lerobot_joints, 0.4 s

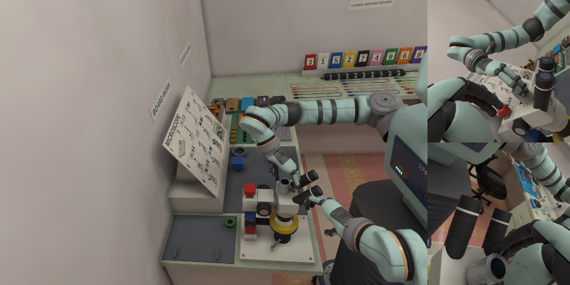R joints 90 34 -42 81 157 -125 -14, 460 -19 1093, 3 -1 -100, -64 77 -2, 40, tips 13 13 104, 17 66 106, 4 66 105. L joints 51 79 -16 128 122 -55 8, 420 134 1125, 20 -43 -88, -36 81 -47, 54, tips 12 -6 105, 17 -73 105, 3 -73 105. Torso joints 221. Base. Camera 623 505 1681, 3 -79 -62, -99 5 -12
{"right_j1.pos": 89.6, "right_j2.pos": 33.9, "right_j3.pos": -41.8, "right_j4.pos": 80.5, "right_j5.pos": 157.4, "right_j6.pos": -125.1, "right_j7.pos": -14.0, "right_grip.pos": 50, "right_thumb_x.pos": 12.8, "right_thumb_y.pos": 13.2, "right_thumb_z.pos": 104.4, "right_index_x.pos": 17.4, "right_index_y.pos": 66.2, "right_index_z.pos": 105.7, "right_middle_x.pos": 3.7, "right_middle_y.pos": 65.6, "right_middle_z.pos": 105.5, "left_j1.pos": 51.2, "left_j2.pos": 78.6, "left_j3.pos": -16.0, "left_j4.pos": 128.5, "left_j5.pos": 121.7, "left_j6.pos": -54.7, "left_j7.pos": 8.3, "left_grip.pos": 67, "left_thumb_x.pos": 12.4, "left_thumb_y.pos": -5.8, "left_thumb_z.pos": 104.5, "left_index_x.pos": 17.4, "left_index_y.pos": -72.5, "left_index_z.pos": 105.1, "left_middle_x.pos": 3.3, "left_middle_y.pos": -72.6, "left_middle_z.pos": 105.0, "t1.pos": 221.1, "forward.pos": 0.0, "left.pos": 0.0, "turn_left.pos": 0.0}

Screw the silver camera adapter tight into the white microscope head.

{"right_j1.pos": 89.2, "right_j2.pos": 34.1, "right_j3.pos": -41.3, "right_j4.pos": 82.1, "right_j5.pos": 154.7, "right_j6.pos": -123.2, "right_j7.pos": -12.9, "right_grip.pos": 36, "right_thumb_x.pos": 12.8, "right_thumb_y.pos": 18.1, "right_thumb_z.pos": 104.4, "right_index_x.pos": 17.4, "right_index_y.pos": 58.4, "right_index_z.pos": 105.7, "right_middle_x.pos": 3.7, "right_middle_y.pos": 59.3, "right_middle_z.pos": 105.5, "left_j1.pos": 51.2, "left_j2.pos": 78.6, "left_j3.pos": -16.0, "left_j4.pos": 128.5, "left_j5.pos": 121.7, "left_j6.pos": -54.7, "left_j7.pos": 8.3, "left_grip.pos": 67, "left_thumb_x.pos": 12.6, "left_thumb_y.pos": -5.5, "left_thumb_z.pos": 104.5, "left_index_x.pos": 17.3, "left_index_y.pos": -72.7, "left_index_z.pos": 105.1, "left_middle_x.pos": 3.4, "left_middle_y.pos": -72.4, "left_middle_z.pos": 105.0, "t1.pos": 221.1, "forward.pos": 0.0, "left.pos": -0.1, "turn_left.pos": 0.0}
